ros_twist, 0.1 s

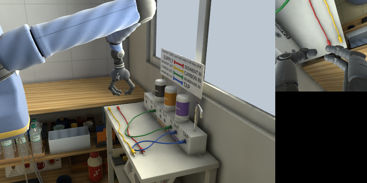R 726 136 111, 15 10 -98, -76 65 -5, 21, tips 0 -23 158, 15 21 160, -15 21 160. Base. Camera 111 -1188 641, 45 83 -33, 88 -48 0

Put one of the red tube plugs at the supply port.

twist: {linear: {x: -0.035, y: 0.121, z: -0.100}, angular: {x: -0.27, y: 0.31, z: 0.77}}
gripper: {position: 0.021}
thumb: {thumb_x: 0.000, thumb_y: 0.000, thumb_z: 0.000}
index: {index_x: 0.000, index_y: 0.000, index_z: 0.000}
middle: {middle_x: 0.000, middle_y: 0.000, middle_z: 0.000}
cmd_vel: {linear: {x: 0.000, y: 0.000}, angular: {z: 0.00}}
